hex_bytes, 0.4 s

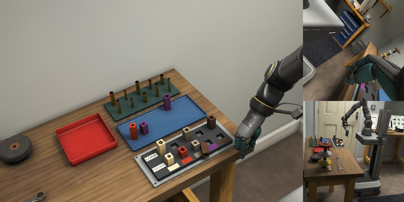R 189 785 659, 0 100 0, -84 0 -55, 11, tips 12 23 107, 20 58 109, 4 34 93. Base. Camera 1673, -6 67 74, 100 8 0

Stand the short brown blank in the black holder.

80080080080080080044F80D7477E17C98977D580682F750800800800
